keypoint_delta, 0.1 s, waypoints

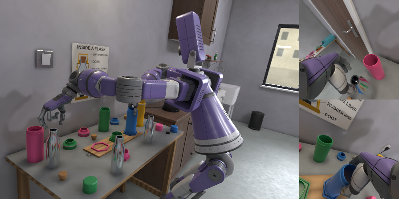R -63 406 1218, 0 100 0, -44 0 90, 65, tips 15 7 125, 24 87 126, 7 87 125, -10 42 56. L -380 359 789, 0 100 0, 72 0 70, 48, tips 15 -15 125, 24 -78 126, 7 -78 125, -10 -41 66. Base. Camera 571, 3 24 97, 99 -13 0

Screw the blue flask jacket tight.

R500500499431500514569500490t502525498i499488500m500488498r500500500 L500501500503500503497499497t500500500i500501500m500501500r500500500 B500500500
